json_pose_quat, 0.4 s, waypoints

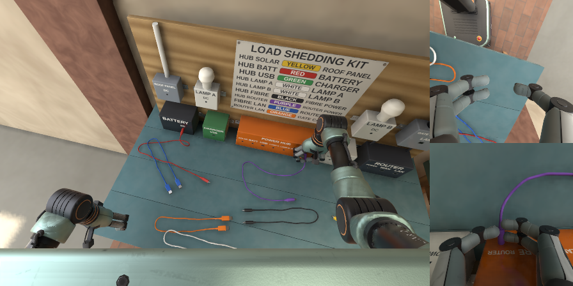R 516 -368 36, -2 1 -100, 21 98 0, 3, tips 0 -11 129, 12 7 130, -12 9 131. L 256 341 77, 0 0 -100, 0 100 0, 36, tips 0 27 130, 12 -26 131, -12 -26 130. Base. Head 0 58. Camera 120 0 817, 52 0 -85, 0 -100 0
{"right": {"position": [0.516, -0.368, 0.036], "rotation": [0.008, -0.108, -0.994, -0.003], "gripper": 0.003, "thumb": [0.000, -0.011, 0.129], "index": [0.012, 0.007, 0.130], "middle": [-0.012, 0.009, 0.131]}, "left": {"position": [0.256, 0.341, 0.077], "rotation": [0.000, 0.001, 1.000, -0.001], "gripper": 0.036, "thumb": [0.000, 0.027, 0.130], "index": [0.012, -0.026, 0.131], "middle": [-0.012, -0.026, 0.130]}, "base": [0.000, 0.000, 0.000], "head": [0.001, 1.020]}

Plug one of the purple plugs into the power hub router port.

{"right": {"position": [0.532, -0.372, 0.040], "rotation": [0.009, -0.104, -0.995, -0.001], "gripper": 0.000, "thumb": [0.000, 0.008, 0.115], "index": [0.012, -0.008, 0.120], "middle": [-0.012, -0.008, 0.120]}, "left": {"thumb": [0.000, 0.028, 0.130]}, "head": [-0.001, 1.018]}
